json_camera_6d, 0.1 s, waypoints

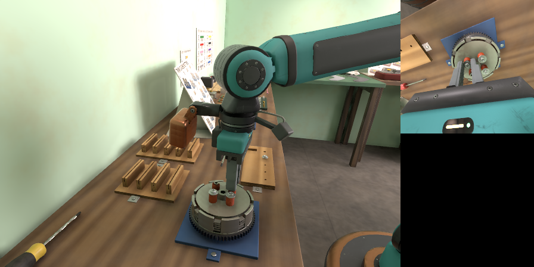R 68 99 490, -1 92 39, -35 36 -86, 17. Camera 371, 1 -92 -39
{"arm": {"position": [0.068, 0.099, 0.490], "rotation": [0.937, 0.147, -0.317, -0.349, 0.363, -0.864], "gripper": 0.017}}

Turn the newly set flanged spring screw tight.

{"arm": {"position": [0.068, 0.099, 0.490], "rotation": [0.392, 0.365, -0.845, -0.920, 0.146, -0.364], "gripper": 0.000}}
